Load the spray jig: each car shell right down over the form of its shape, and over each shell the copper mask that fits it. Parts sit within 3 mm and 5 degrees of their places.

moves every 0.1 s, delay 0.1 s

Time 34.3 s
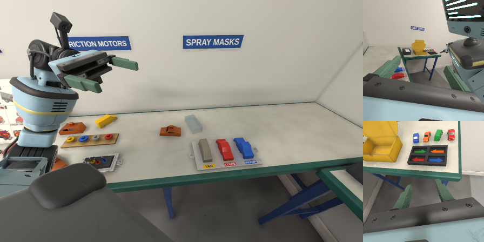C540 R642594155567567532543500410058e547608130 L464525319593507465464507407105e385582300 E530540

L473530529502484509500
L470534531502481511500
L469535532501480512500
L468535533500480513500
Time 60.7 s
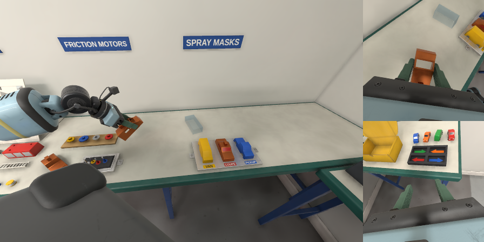C540 R642594155567567532543500410058e547608130 L447590351551579534555500417047e361550281 E530540

L542500487500532500500
L541501486500532500500
L540501486500532499500
L540500486500532499500
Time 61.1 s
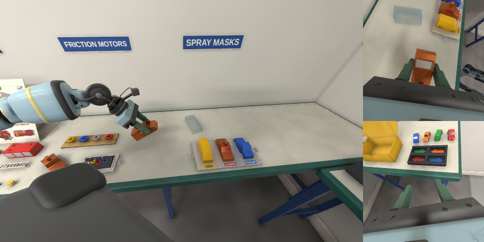C540 R642594155567567532543500410058e547608130 L466591346561579506509500400047e370544296 E530540

L540500487500532500500
Re500500499 L539500487501533500500e544488537
L538501487501532500500e549489535
L538501487501532500500
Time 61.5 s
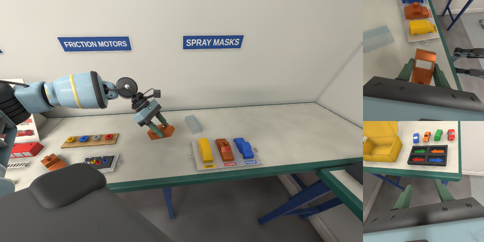C540 R642594155567567532543500410058e547608130 L484591340557579476461500408047e387539313 E530540

L537502488500532500500
L537502488500532499500
L536503489500532499500
L536504489501532500500e566502515
